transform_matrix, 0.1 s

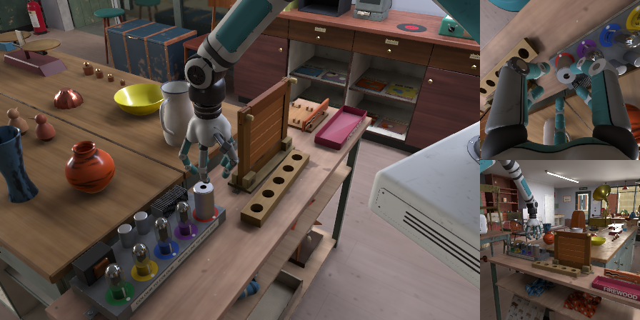R 548 292 201, 0 0 -100, 89 45 0, 63, tips 0 -39 146, 38 -12 147, 23 32 147, -23 32 146, -37 -12 147. Base. Camera -105 638 746, 68 -45 -58, -55 -83 0
matrix: -0.449 0.894 0.003 0.548 0.894 0.449 0.000 0.292 -0.001 0.003 -1.000 0.201; gripper: 0.063; thumb: 0.000 -0.039 0.146; index: 0.038 -0.012 0.147; middle: 0.023 0.032 0.147; ring: -0.023 0.032 0.146; little: -0.037 -0.012 0.147
base: 0.000 0.000 0.000

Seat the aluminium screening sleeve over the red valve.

matrix: -0.449 0.894 0.000 0.540 0.894 0.449 -0.002 0.287 -0.002 -0.001 -1.000 0.214
